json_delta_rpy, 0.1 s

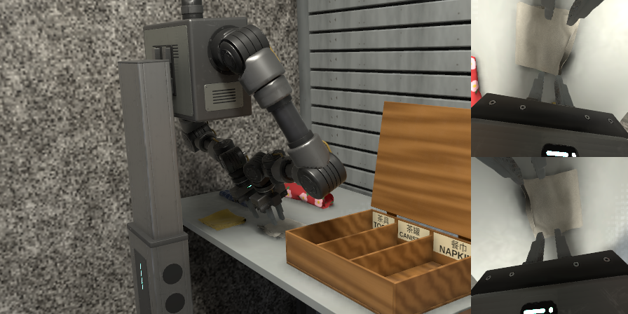R 285 -41 62, 38 12 -92, 92 1 38, 22. L 278 62 60, 37 -12 -92, -93 -1 -37, 22. Base. Camera -636 -1492 639, 46 86 -21, 87 -48 -6

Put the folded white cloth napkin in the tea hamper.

{"right": {"position": {"x": 5.8, "y": 0.0, "z": 2.0}, "rotation": {"roll": -0.4, "pitch": 1.5, "yaw": -0.2}}, "left": {"position": {"x": 4.8, "y": 3.9, "z": 2.9}, "rotation": {"roll": 0.1, "pitch": 1.2, "yaw": 0.0}}}
